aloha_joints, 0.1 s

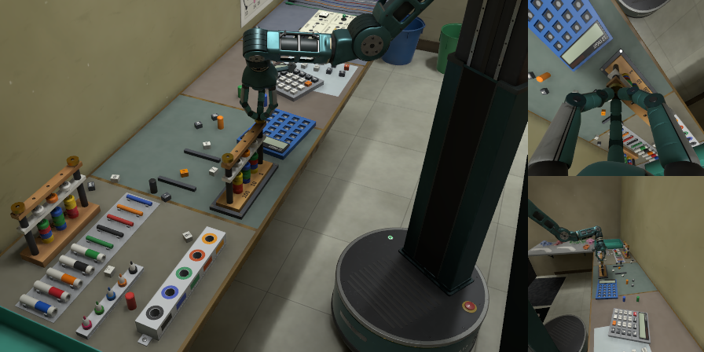R joints 28 32 63 -39 -101 -84, 456 -279 192, 2 0 -100, 64 77 1, 8, tips 0 -12 152, 10 6 152, -11 6 152. Torso joints 829. Base. Camera 1135 788 1008, -42 -65 -63, -84 54 0
[0.495, 0.566, 1.097, -0.685, -1.762, -1.467, 0.05, 0.000, -0.012, 0.152, 0.010, 0.006, 0.152, -0.011, 0.006, 0.152, 0.829, 0.000, 0.000, 0.000]

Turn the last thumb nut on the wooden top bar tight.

[0.514, 0.688, 0.856, -0.596, -1.912, -1.088, 0.06, 0.000, -0.013, 0.153, 0.010, 0.007, 0.153, -0.011, 0.006, 0.153, 0.828, 0.000, 0.000, 0.000]
